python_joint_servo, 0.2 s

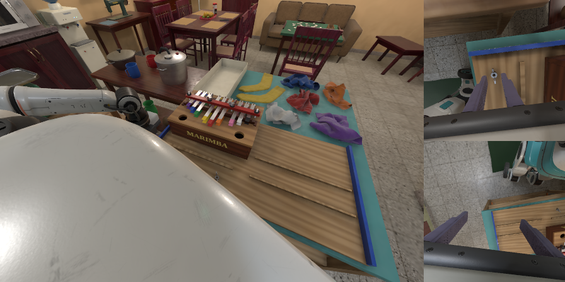R joints 5 136 27 104 -36 103 -150, 304 -319 496, 0 0 -100, 0 100 0, 128. L joints 91 112 -116 127 -106 70 127, 225 469 71, 1 0 -100, 94 33 1, 34. Torso joints 380. Base. Head 42 52. Camera 126 50 582, 46 41 -78, 67 -74 0
right.servo_j([0.094, 2.370, 0.472, 1.810, -0.632, 1.792, -2.626])
right.gripper.move(0.128)
left.servo_j([1.595, 1.963, -2.024, 2.216, -1.850, 1.230, 2.214])
left.gripper.move(0.034)
torso.move(0.380)
base.move(0.000, 0.000, 0.000)
head.move(0.732, 0.901)

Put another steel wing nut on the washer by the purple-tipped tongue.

right.servo_j([0.093, 2.370, 0.472, 1.809, -0.631, 1.791, -2.626])
left.servo_j([1.577, 1.931, -2.073, 2.196, -1.882, 1.170, 2.243])
head.move(0.730, 0.901)
